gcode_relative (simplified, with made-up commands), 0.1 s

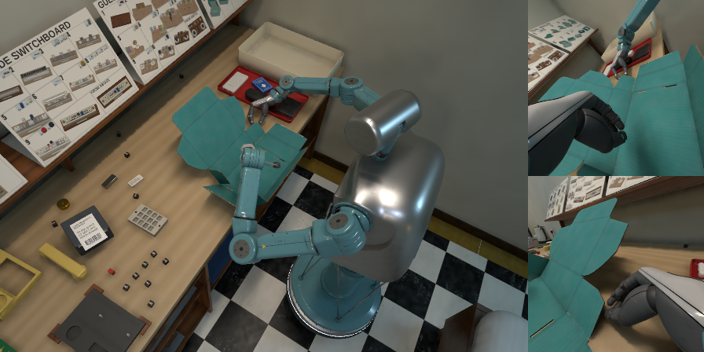R 635 -217 822, -24 70 -67, 95 32 0, 4, tips 15 37 125, 21 56 125, 4 56 125. L 517 47 901, 4 -5 -100, -67 74 -7, 4, tips 16 -39 123, 21 -56 124, 4 -59 125. Base. Camera 121 792 2017, 23 -53 -81, -86 -50 8

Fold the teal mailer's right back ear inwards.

T1 G91 G1 X0.6 Y5.7 Z0.8 A0.1 B0.1 C0.0 S3.7
T2 G91 G1 X-0.1 Y0.3 Z-20.4 A0.0 B0.0 C0.0 S3.7
T2 M100 (thumb) -0.4 -1.5 0.3
T2 M100 (index) 0.2 2.1 0.0
T2 M100 (middle) 0.0 1.7 -0.1
